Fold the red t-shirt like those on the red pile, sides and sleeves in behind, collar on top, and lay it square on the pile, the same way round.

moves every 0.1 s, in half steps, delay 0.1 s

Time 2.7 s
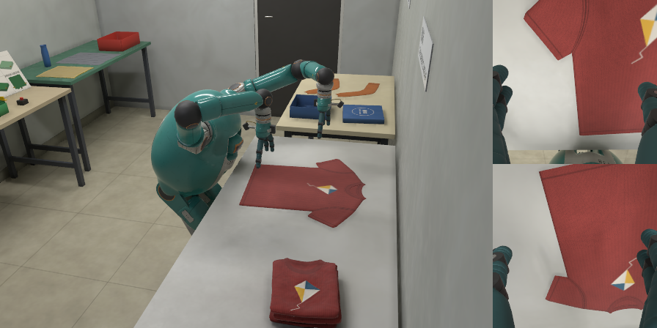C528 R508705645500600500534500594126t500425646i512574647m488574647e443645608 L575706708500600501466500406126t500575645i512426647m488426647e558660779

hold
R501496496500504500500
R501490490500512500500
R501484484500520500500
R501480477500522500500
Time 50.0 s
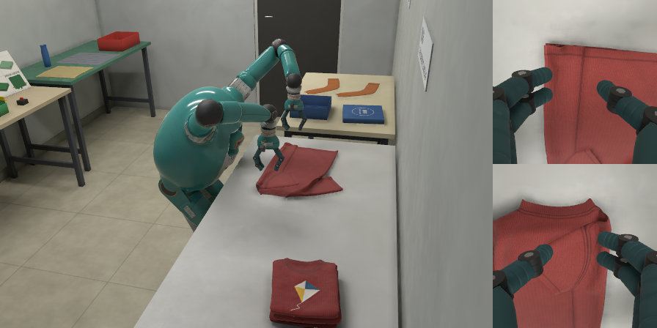C528 R515725660500600501406500533045t500469645i512531647m488530647e461647613 L550726764500600500594500466045t500531645i512470647m488469646e538647835

R564468476e534518500 L558468483e522516484
R566474477e537520501 L560472481e525516481
R567480475e540512506 L563476480e524510476
R567486473498502499500 L563482480e522502471
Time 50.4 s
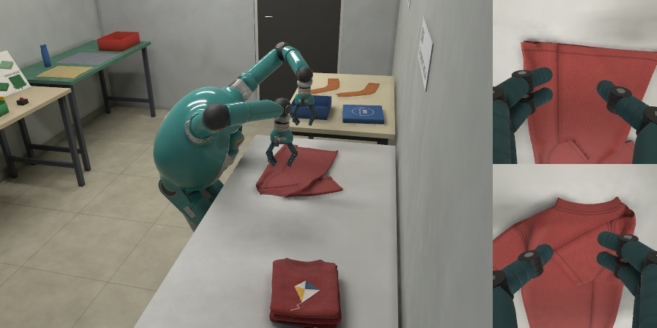C528 R528718655500600501406499533045t500469645i512531647m488530647e467651613 L562718760500600500594500466045t500531645i512470647m488469646e542650831

R569488475 L561486479e518498468
R564492476 L558492481e516498467
R555496479 L552496483e515500471
R533498487501500498500 L530498491e509500484
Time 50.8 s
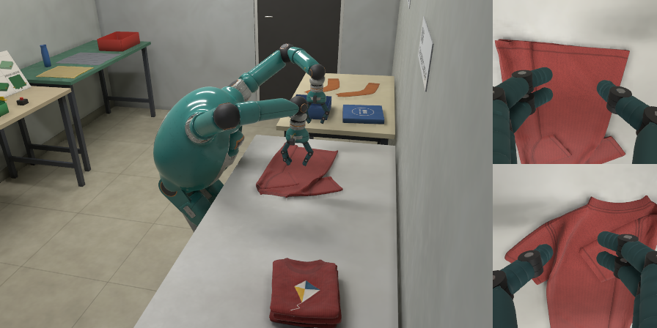C528 R542715649499600500406499534045t500469645i512531647m488530647e476651616 L575715756500600500594500466045t500531645i512470647m488469646e547651824

L511498497e501498496
hold
hold
R523506507t500504500i500496500m500496500 L513508492t500496500i500505500m500504500
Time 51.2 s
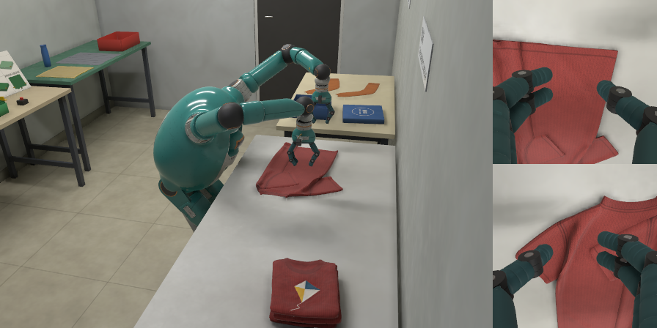C528 R546715647500600500406500534045t500469645i512531647m488530647e479651617 L579715755500600500594500466045t500531645i512470647m488469646e548651822

R546512514t500506499i500496499m500496499 L526516483t500495500m500505500
R559518519t500503500i500497500m500497500 L534524477
R563522520t500506499i500495499m500495499 L534528477t500497500i500503500m500502500
R564530522t500512497i500491498m500490498 L535532475t500493498i500506498m500505499
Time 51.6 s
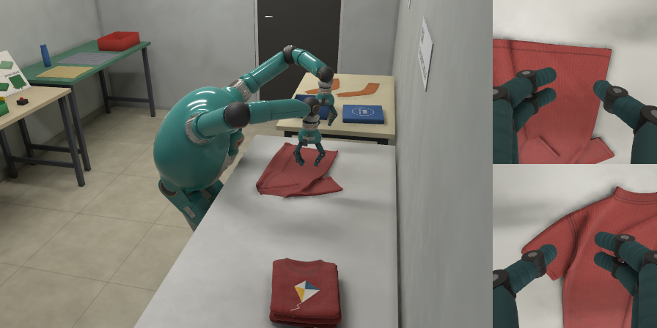C528 R554717650500600500406500534037t500473645i512527646m488527646e486652621 L584718752500600500594500466036t500527645i512474647m488473646e551652818

R564534524502500501500t500499500i500500501m500500501 L532536477t500499500i500501500m500501500
R564538524i500503501m500503501 L529540480t500501500i500499500
R560542523 L527544481t500503501
R555546524 L522546484
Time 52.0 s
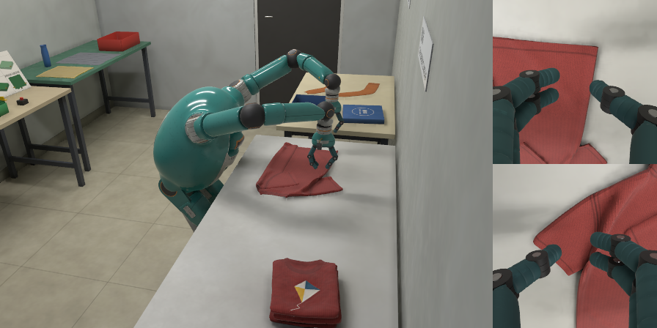C528 R568724654499600500406499534032t500476644i512524646m488524646e499657630 L591726747500600500594500466031t500524645i512476646m488476646e555655811

R550550522 L519548485
R544554520 L516548488e510516480
R538556518 L514548490
R531552516 L509542492
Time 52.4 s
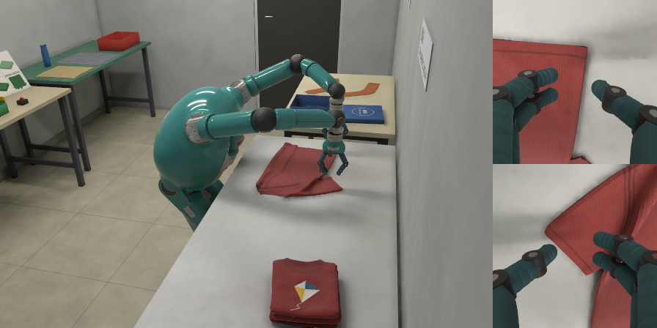C528 R580735659500600500406500534036t500473645i512526646m488526647e510665638 L595736744500600501594500466033t500526645i512475646m488475646e558660805

R525544514 L506536495
R514528509 L503522499
L500508500
hold
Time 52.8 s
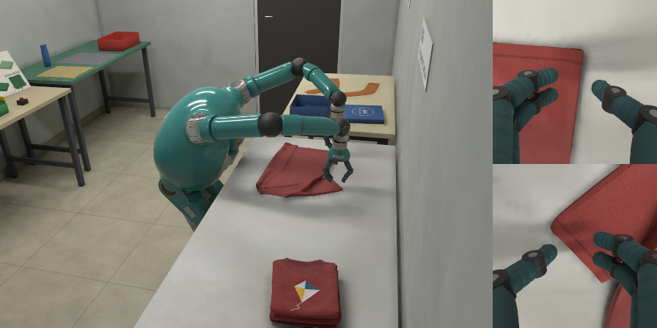C528 R585744662500600500406500534036t500473645i512526646m488526647e515672643 L597744743500600500594500466033t500526645i512475646m488475646e560663803

L500500500
hold
hold
R498506499 L500506500
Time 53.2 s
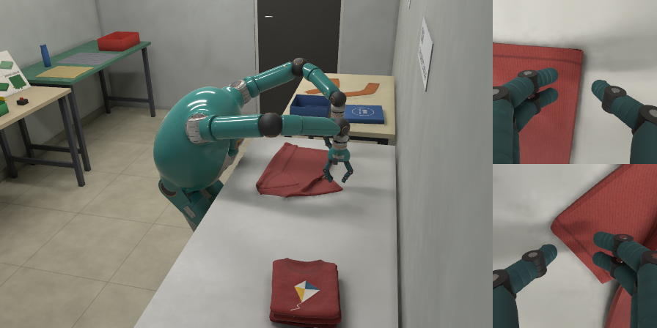C528 R585744661500600500406500534036t500473645i512526646m488526647e515672643 L597744743500600500594500466033t500526645i512475646m488475646e560663803

R497512497 L500512500
R497518495 L500518500
R497520497 L501522498
R497520497 L501522498
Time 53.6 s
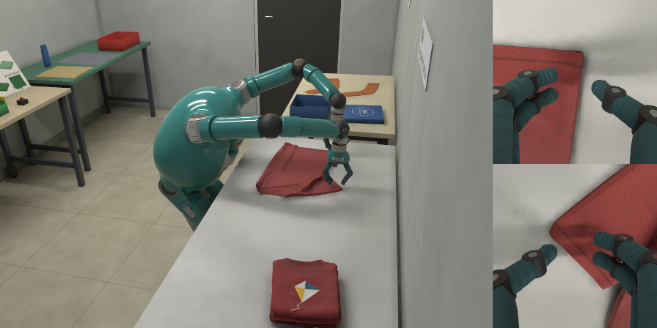C528 R584747661500600500406500534036t500473645i512526646m488526647e514673642 L597747743500600500594500466033t500526645i512475646m488475646e560665803

R495520494 L500522500
R495520496 L500520500
R497516497 L500516500
hold
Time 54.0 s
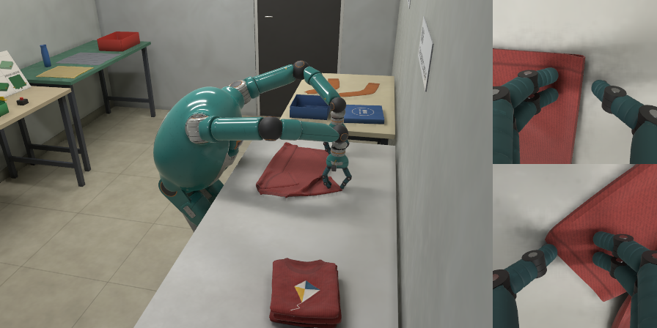C528 R584751660500600500406500534036t500473645i512526646m488526646e514675641 L597751742500600500594500466033t500526645i512475646m488475646e561667802

L502502501
hold
R500506500500500500500m500501501
Ri500501501
Rm500502501 L500502500
L500504500
hold
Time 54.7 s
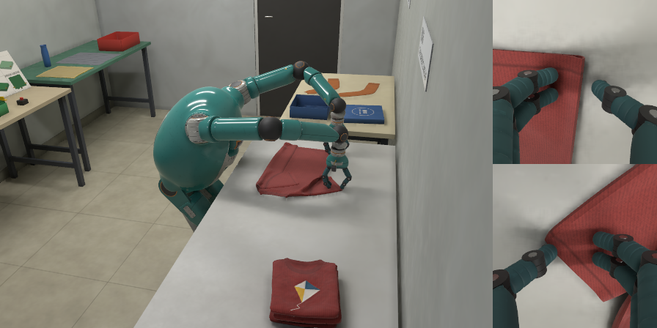C528 R584751660500600500406500534036t500473645i512526646m488526647e514675641 L597752743500600500594500466034t500526645i512475646m488475646e561667802

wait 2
R501504498 Lm500499501
Li500499501
Ri500501501m500502500
Rm500502500
hold
Rt500503500i500496500m500497500 Lt500496500i500504500m500504500
Rt500504501i500495500m500495500 Lt500495500i500505500m500505500
Ri500494500 Lt500495500i500505500m500505500
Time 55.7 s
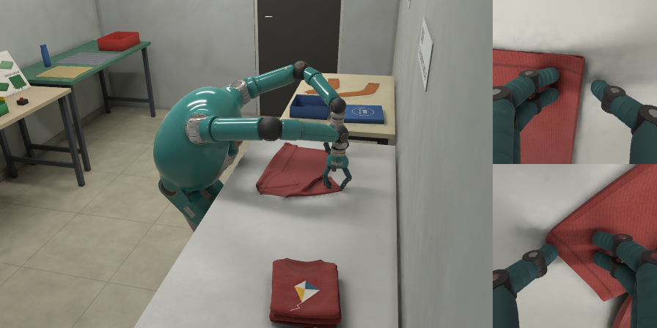C528 R584751660500600500406500534034t500474645i512525647m488526647e514675641 L597752743500600500594500466030t500524645i512477647m488477647e561667802

Rt500504500i500495500m500495500 Lt500495500i500505500m500505500
Rt500505500i500495500m500495500 Lt500495500i500505500m500505500
Rt500505500i500495500m500495500 Lt500495500i500505500m500505500
Rt500505500i500495500m500495500 Lt500495500i500505500m500505500
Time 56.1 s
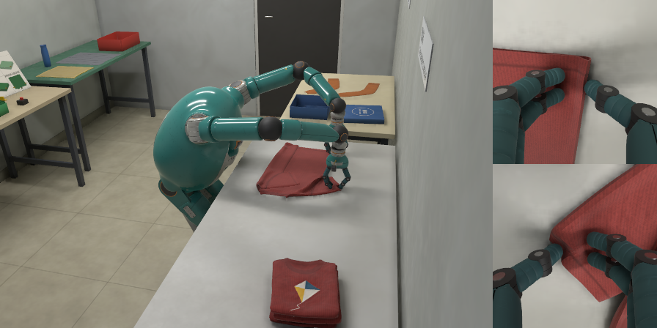C528 R583751660500600500406500534023t500480646i512519646m488520646e514675641 L597752743500600500594500466018t500518645i512483647m488483647e561667802

Rt500505500i500495500m500495500 L503502499t500495500i500505500m500505500
R500504500t500505500i500495500m500495500 Lt500495500i500505500m500505500
Rt500505500i500496500m500496500 Lt500495500i500505500m500505500
Rt500505500i500496500m500496500 Lt500495500i500505500m500505500
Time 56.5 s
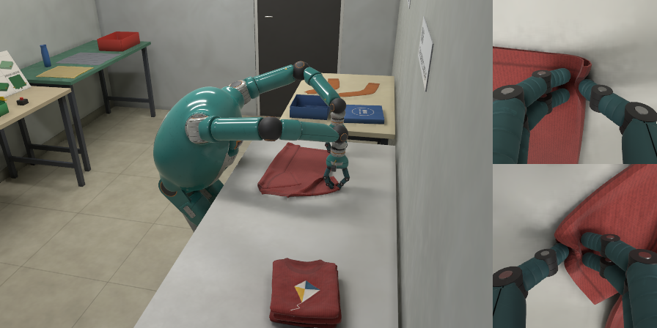C528 R583751660500600500406500534011t500486646i512514646m488514646e514675641 L597752742500600500594500466007t500512646i512488647m488488647e561667802

Rt500505500i500496500m500496500 Lt500495500i500505500m500505500
Rt500505500i500496500m500496500 Lt500495500i500505500m500505500
Rt500505500i500496501m500496501 Lt500494500i500505500m500505500
Rt500505500i500496501m500496501 Lt500494500i500506500m500506500
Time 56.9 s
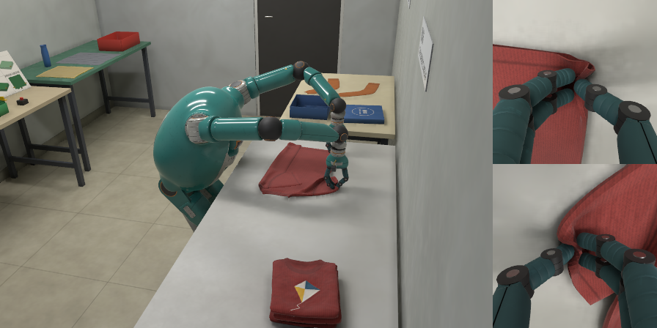C528 R583751660500600500406500534002t500491646i512510646m488510646e514675641 L597752742500600500594500466000t500507646i512493647m488493647e561667802

Rt500506500i500495500m500495500 Lt500494499i500506499m500506499
Rt500507499i500494499m500494499 Lt500493497i500505498m500505498
Rt500502499i500493499m500493499 Lt500483491i500513494m500513494
Rt500508497i500495498m500494498 Lt500475485i500519490m500520490
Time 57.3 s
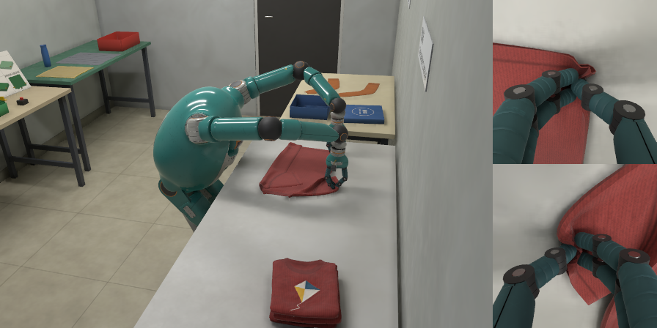C528 R583750660500600500406500534000t500493647i512508648m488508648e514675641 L597752742500600500594500466000t500504646i512496647m488495647e561667802

Rt500518491i500487494m500487494 Lt500475484i500520489m500521489
Rt500528484i500481490m500480490 Lt500478485
Rt500530481i500478488m500478488 Li500518490
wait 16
R501494498 L500496500
R503482499 L497490501
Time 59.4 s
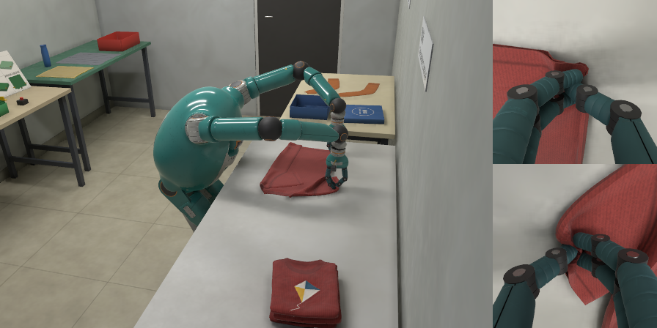C528 R583751660500600500406500534000t500494647i512506647m488507647e514675641 L597752742500600500594500466000t500498643i512499646m488499646e561667802

R502472501e498480506 L497484501e498496506
R501470503 L496482501e497490503
R501472503 L496484501e495486503
R502472501 L497484501m500516490e495486503
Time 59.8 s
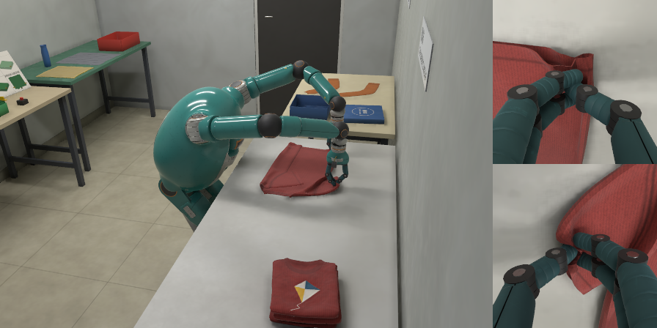C528 R584746660500600500406500534000t500494647i512506647m488507647e514671641 L596749743500600500594500466000t500498643i512499646m488501645e561666803

R503474499 L497486501
R502472501 L498484499
R499484502 L497492501
R500494500
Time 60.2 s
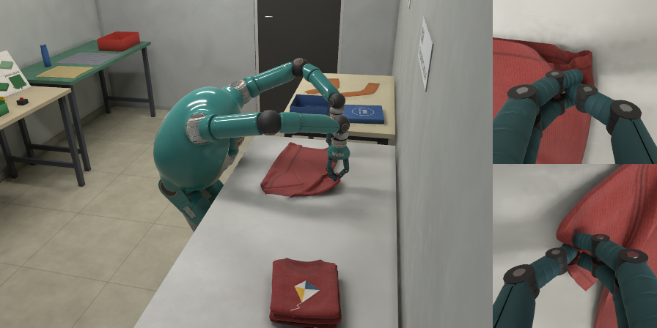C528 R584740660500600500406500534000t500494647i512506647m488507647e513669642 L596746743500600500594500466000t500498643i512499646m488501645e560664804

hold
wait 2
Lt500481487i500516490m500514491
Lt500495495i500504496m500502497
Lt500515501i500487500m500483501
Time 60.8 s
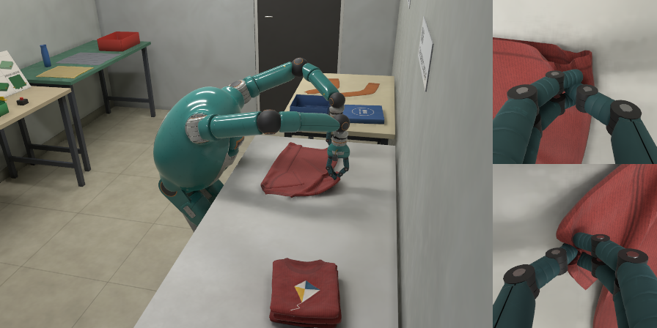C528 R584739660500600500406500534000t500494647i512506647m488507647e513668642 L596745743500600500594500466000t500498643i512499645m488501645e560664804

Lt500528502i500480501m500476502
Lm500479502
Lt500519502i500482502m500483502
hold
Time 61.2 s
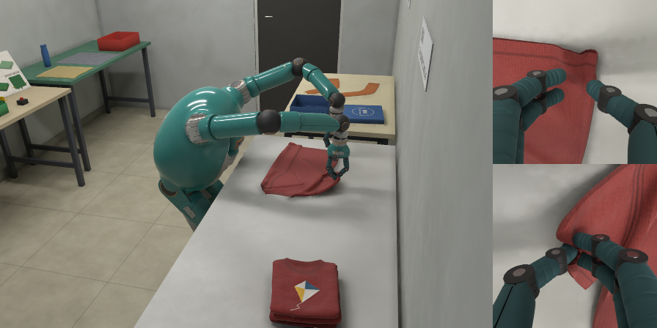C528 R584739660500600500406500534000t500494647i512506647m488507647e513668642 L596745743500600500594500466025t500523645i512481646m488480646e560664804

Lm500495500
hold
Li500499500
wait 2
L499498502
hold
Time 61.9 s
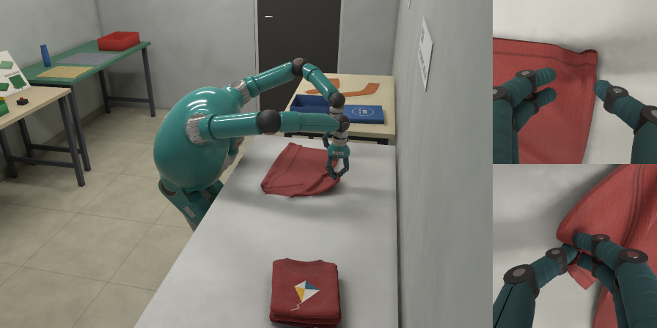C528 R584739660500600500406500534000t500494647i512506647m488507647e513668642 L596745743500600500594500466038t500528646i512473647m488473647e560664804

hold
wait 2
L499500502
hold
hold
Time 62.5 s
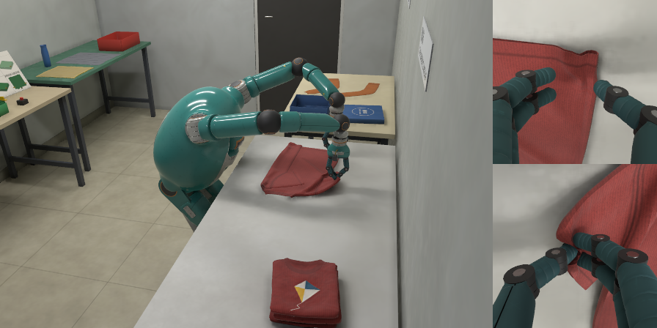C528 R584739660500600500406500534000t500494647i512506647m488507647e513668642 L596745744500600500594500466038t500528646i512473647m488473647e560663804

L498498499
hold
L500500500
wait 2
L498506499
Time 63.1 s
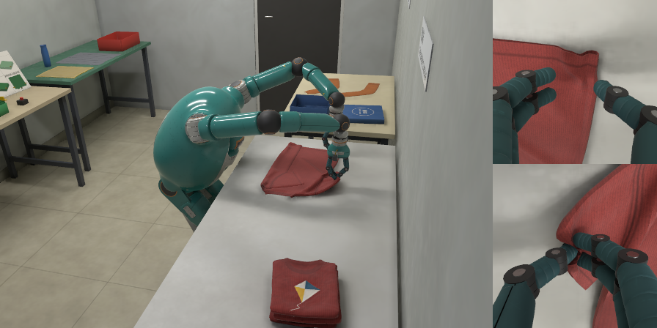C528 R584739660500600500406500534000t500494647i512506647m488507647e513668642 L596745744500600500594500466038t500528646i512473647m488473647e559663804

L497512501
L495516503
L495518503
L497520501
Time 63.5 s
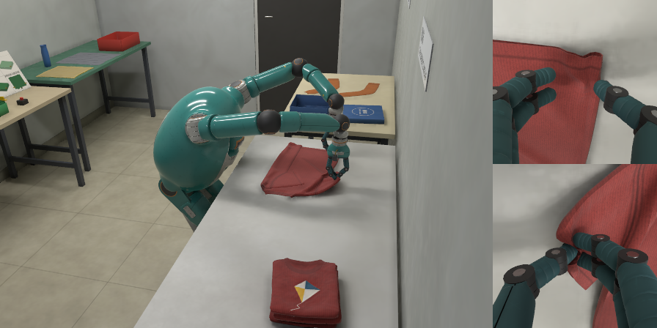C528 R584739660500600500406500534000t500494647i512506647m488507647e513668642 L595748744500600500594500466038t500528646i512473647m488473647e560664805

L497520501
L496518501
L496514501
L497508501
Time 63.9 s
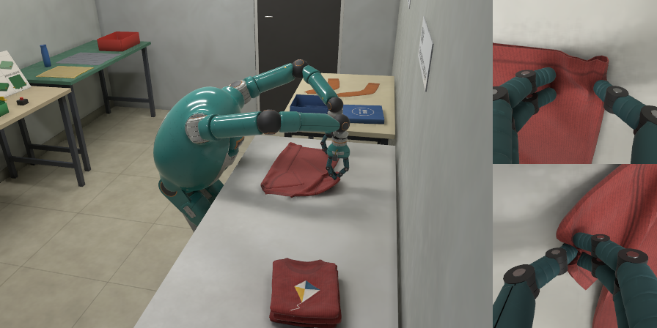C528 R584739660500600500406500534000t500494647i512506647m488507647e513668642 L594752744500600500594500466038t500528646i512473647m488473647e560666805

hold
L500504500
hold
Lt500498500i500501500m500501500
Lt500495500i500505500m500504500
hold
Lt500495500i500505500m500504500
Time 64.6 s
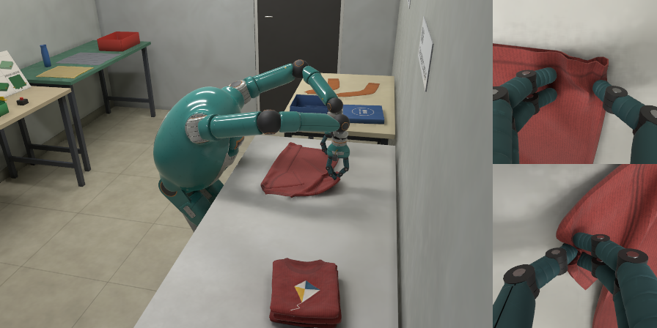C528 R584739660500600500406500534000t500494647i512506647m488507647e513668642 L594752744500600500594500466035t500526646i512474646m488474646e560666805

Lt500495500i500504500m500504500
Lt500495500i500504500m500504500
Lt500495500i500504500m500504500
Lt500495500i500504500m500504500
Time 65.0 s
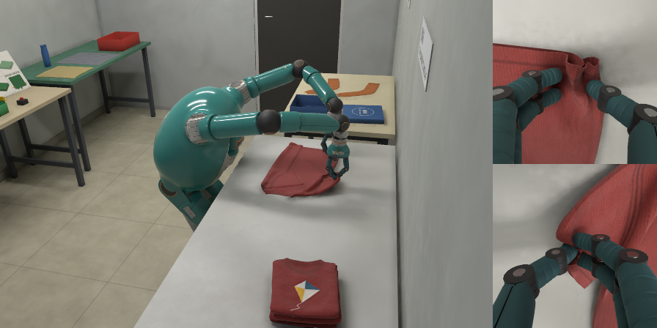C528 R584739660500600500406500534000t500494647i512506647m488507647e513668642 L594752744500600500594500466023t500520645i512480646m488479646e560666805

Lt500495500i500504500m500504500
Lt500495500i500504500m500504500
Lt500495500i500504500m500504500
Lt500495500i500504500m500504500
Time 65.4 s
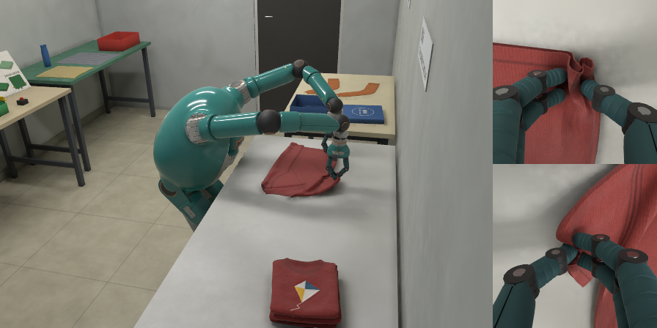C528 R584739660500600500406500534000t500494647i512506647m488507647e513668642 L594752744500600500594500466013t500514645i512484646m488483646e560666805

Lt500495500i500504500m500504500
Lt500495500i500504500m500504500
Lt500495500i500504500m500504500
Lt500495500i500504500m500504500
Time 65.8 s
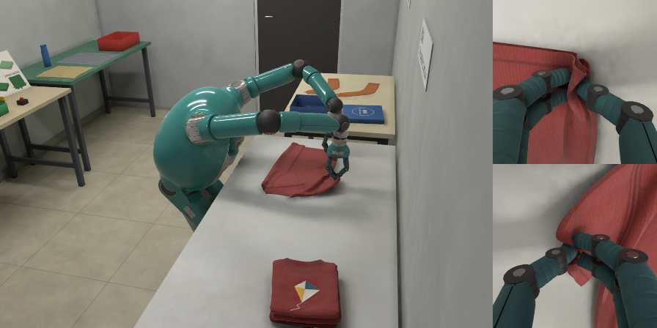C528 R584739660500600500406500534000t500494647i512506647m488507647e513668642 L594752744500600500594500466003t500509645i512488646m488487646e560666805

Lt500495500i500504500m500504500
Lt500499499i500505500m500505500
Li500506500m500506500
Li500507499m500507499
Li500507499m500507499
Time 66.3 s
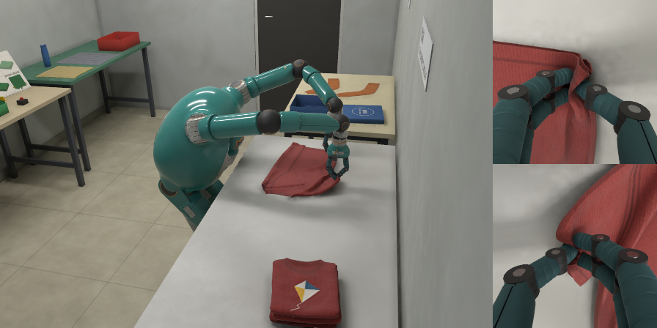C528 R584739660500600500406500534000t500494647i512506647m488507647e513668642 L594752744500600500594500466001t500509646i512491648m488491648e560666805

Li500502499m500507499
Li500503499m500503499
Lt500485493i500511495m500510495
Lt500476487i500518491m500517491
Lt500471483i500523488m500522488
Lt500472483
